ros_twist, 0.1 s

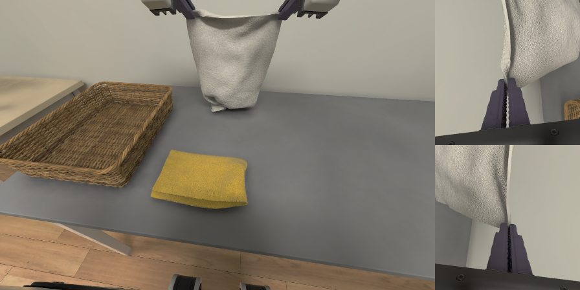R 675 -109 1121, 85 14 -50, 51 1 86, 2. L 674 134 1120, 85 -14 -51, -52 0 -86, 5. Base. Head 6 46. Camera 150 8 1169, 69 7 -72, 10 -100 0

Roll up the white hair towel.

right_twist: {linear: {x: 0.002, y: -0.005, z: 0.041}, angular: {x: 0.07, y: -0.13, z: 0.00}}
right_gripper: {position: 0.000}
left_twist: {linear: {x: 0.009, y: -0.007, z: 0.045}, angular: {x: 0.01, y: -0.23, z: 0.00}}
left_gripper: {position: 0.006}
cmd_vel: {linear: {x: 0.000, y: 0.000}, angular: {z: 0.00}}
head: {pan: 0.00, tilt: 0.00}
